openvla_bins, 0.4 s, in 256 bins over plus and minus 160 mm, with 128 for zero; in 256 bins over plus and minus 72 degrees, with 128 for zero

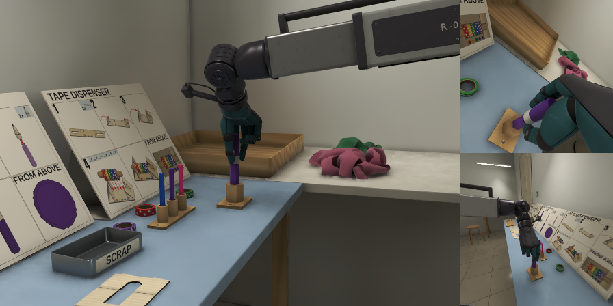R 12 6 1135, -1 98 18, 36 -16 92, 28, tips 15 26 121, 24 69 123, 6 69 123, -9 31 78, -18 32 70. Base. Camera 1117, -1 -98 -17

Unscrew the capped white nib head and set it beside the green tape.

127 128 128 128 209 145 77 128 128 128 128 128 128 128 128 128 128 128 128 128 128 128 128 128 128
